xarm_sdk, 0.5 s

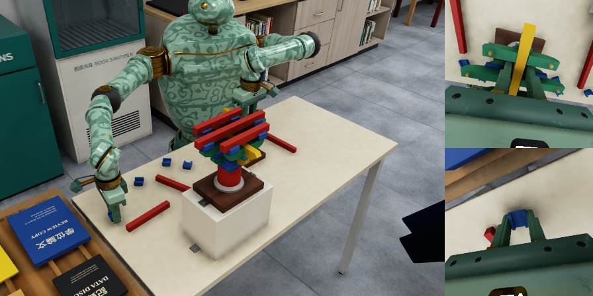R 640 -506 819, -1 0 -100, -98 -17 1, 28. L 519 -26 972, -1 0 -100, 32 -95 0, 26. Base. Camera 1509 -569 1642, -74 34 -57, 40 92 3
right.set_servo_cartesian([640.1, -505.6, 819.2, 179.3, 0.2, -80.0])
right.set_gripper_position(220)
left.set_servo_cartesian([519.2, -25.5, 972.3, -179.9, 0.5, 18.9])
left.set_gripper_position(200)
base.move(0.0, 0.0, 0.0)

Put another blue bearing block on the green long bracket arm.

right.set_servo_cartesian([631.5, -477.3, 903.5, 179.4, 0.1, -79.0])
right.set_gripper_position(0)
left.set_servo_cartesian([452.3, -6.8, 1017.3, -180.1, 0.3, 15.4])
left.set_gripper_position(347)
base.move(-0.1, 0.1, 0.0)
